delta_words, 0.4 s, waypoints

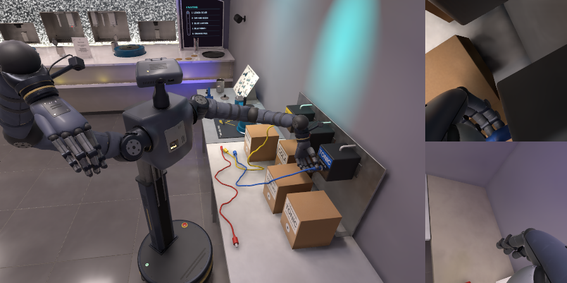R -284 324 426, 0 100 0, 82 0 -58, 96, tips 15 -12 123, 21 106 124, 4 106 125, -13 107 122, -28 104 102. L 476 724 855, 31 43 -85, 5 -90 -43, 17, tips 15 -30 124, 21 -64 126, 4 -61 125, -12 -60 122, -28 -62 110. Base. Camera 1015, 0 56 83, 100 0 0

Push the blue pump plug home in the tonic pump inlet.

R right 0t500500500 L up 2 tipaway 0 close 5t500494500i500498500m500501499r500509500l501510499 B500500500
